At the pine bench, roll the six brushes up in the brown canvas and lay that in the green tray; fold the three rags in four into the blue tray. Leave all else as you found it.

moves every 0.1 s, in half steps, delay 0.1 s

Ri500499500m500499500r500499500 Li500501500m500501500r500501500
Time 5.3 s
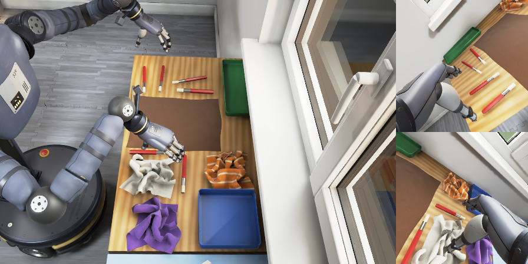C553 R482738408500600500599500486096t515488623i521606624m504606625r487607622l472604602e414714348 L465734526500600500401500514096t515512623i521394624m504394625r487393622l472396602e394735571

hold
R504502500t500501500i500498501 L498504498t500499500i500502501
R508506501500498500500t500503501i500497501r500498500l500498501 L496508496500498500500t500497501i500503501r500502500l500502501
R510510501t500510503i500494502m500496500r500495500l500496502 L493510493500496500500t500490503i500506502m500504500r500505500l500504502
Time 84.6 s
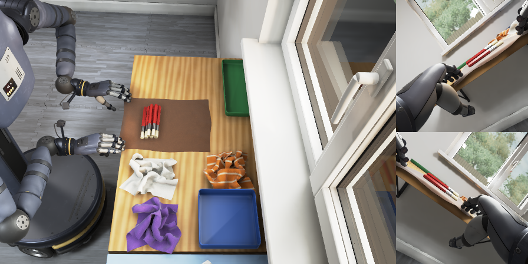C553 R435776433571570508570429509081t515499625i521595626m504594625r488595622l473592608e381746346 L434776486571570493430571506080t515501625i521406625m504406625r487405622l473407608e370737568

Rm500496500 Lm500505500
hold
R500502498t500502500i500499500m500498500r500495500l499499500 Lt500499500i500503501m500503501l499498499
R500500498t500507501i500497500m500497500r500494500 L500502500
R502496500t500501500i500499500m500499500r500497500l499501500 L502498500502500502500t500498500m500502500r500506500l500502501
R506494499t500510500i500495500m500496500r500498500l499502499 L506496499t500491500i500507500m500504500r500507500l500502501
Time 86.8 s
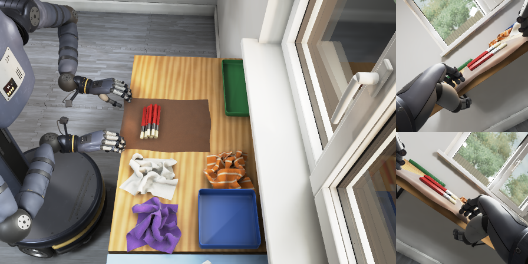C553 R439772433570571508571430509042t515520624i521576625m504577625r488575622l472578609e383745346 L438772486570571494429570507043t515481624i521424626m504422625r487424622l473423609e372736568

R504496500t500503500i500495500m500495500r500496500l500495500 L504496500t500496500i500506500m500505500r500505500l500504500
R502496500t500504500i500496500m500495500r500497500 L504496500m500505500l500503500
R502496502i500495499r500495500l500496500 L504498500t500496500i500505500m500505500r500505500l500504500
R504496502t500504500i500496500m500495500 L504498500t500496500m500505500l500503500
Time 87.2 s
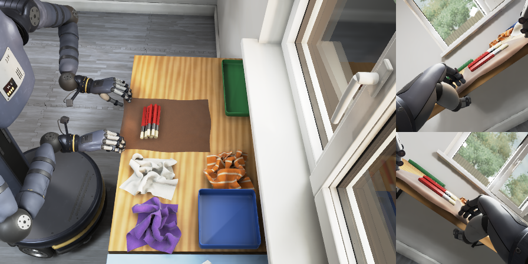C553 R440771433570571508571430509033t515522624i521571626m504571625r488571622l472573609e383744346 L439771486570571494429570507033t515477624i521429626m504429625r487429622l473427609e373736569

R504498502t500504500i500495500m500495500r500495500l501496500 L504498500t500490498i500507498m500502499r500506500l500506500
R504498500t500504500 L502498500t500499500i500504499m500502500r500503500l500502500
R504496500t500504500i500495500m500495500r500496500l500495500 L502496500t500497500i500505500m500504500r500504500l500505500
Rt500504500 L502496500l500503500
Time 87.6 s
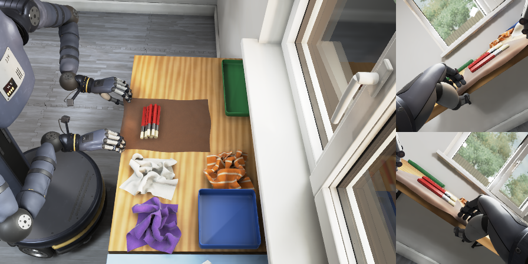C553 R440770433570571509571430509024t515527624i521565625m504566625r488566622l473568609e384744346 L440771486570571494429570507024t515471624i521434625m504432625r487435622l472432609e373736569

R502496500t500504500i500495500m500495500r500496500l500495500 L504498500t500497500i500504500m500504500r500504500l500505500
Rt500504500 L502498500t500497500i500504500m500504500
R502498500t500504500i500495500m500495500r500495500l500495500 L502498500t500497500i500506500m500504500r500505500l500504500
R502498502t500504500l500497500e508496503 L502498500t500497500m500505500r500503500
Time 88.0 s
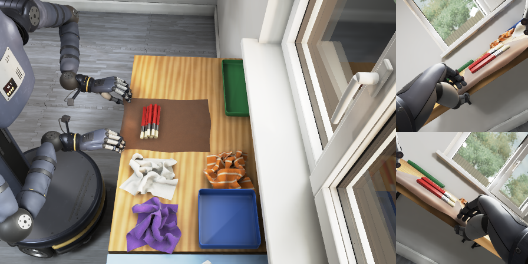C553 R441770433570571509571430509015t515532624i521561626m504562625r488561622l472563609e384744346 L440770486570571494429570507017t515469624i521437626m504437625r487439622l472437609e373736569

R502498502t500504500i500495500m500494500r500495500l500496500 L502498500t499497500i500507499m500505500r500505500l500505500
R502498500t500504500 L502498500t499496500m500505500
Rt500507498i500494498m500497499r500494500l500494500
Rt502520493i499487495m501493497r500494500l500493500 Lt500497500i500502499m500501499
